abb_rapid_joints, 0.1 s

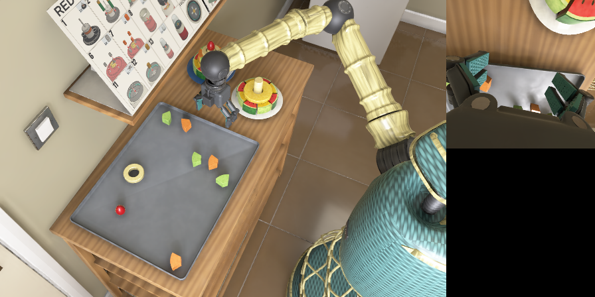R joints 127 52 69 106 -67 -93 -16, 685 -266 927, -1 -1 -100, -91 41 0, 112. Torso joints 379. Camera 481 570 2036, 11 -53 -84, -97 -22 1
MoveAbsJ [126.6,52.1,69.1,106.1,-66.7,-93.4,-15.6], vmax, fine, tool0;
g_MoveTo 111.6;
Set_torso [379.2];

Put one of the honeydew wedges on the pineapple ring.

MoveAbsJ [125.5,49.1,67.9,101.3,-67.0,-91.8,-8.5], vmax, fine, tool0;
Set_torso [378.3];
